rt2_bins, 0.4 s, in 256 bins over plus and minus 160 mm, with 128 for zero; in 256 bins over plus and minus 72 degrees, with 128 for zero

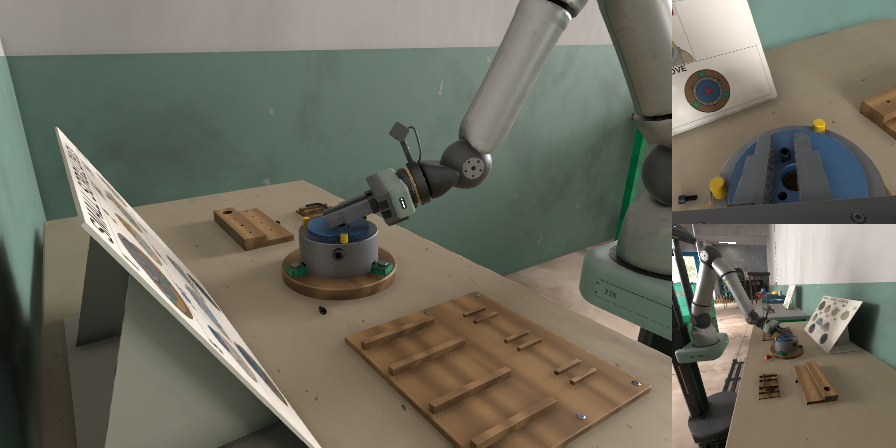R 562 -245 101, 85 -40 -35, -43 -90 1, 16. Camera 905 367 348, -47 -82 -35, -86 50 -2

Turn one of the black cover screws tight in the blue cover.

0 128 128 136 136 142 130 219
